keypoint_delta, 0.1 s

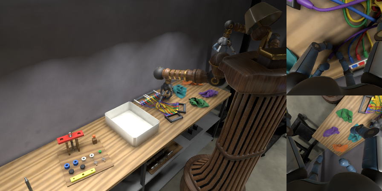R 780 643 1765, 0 100 0, -70 0 71, 163, tips 0 -148 155, 79 1 179, 0 35 132, -80 0 179. L 304 1150 1766, -4 100 -5, -51 -6 -86, 163, tips 0 149 155, 23 0 180, 0 -34 132, -23 0 180. Base. Camera 1170, 3 54 84, 100 -5 0

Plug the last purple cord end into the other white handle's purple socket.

R499500501498500503504501496t500500500i501501500m500500500r500500500 L499503500499500501501501500t500500500i495499499m500501500r501500500 B500500500
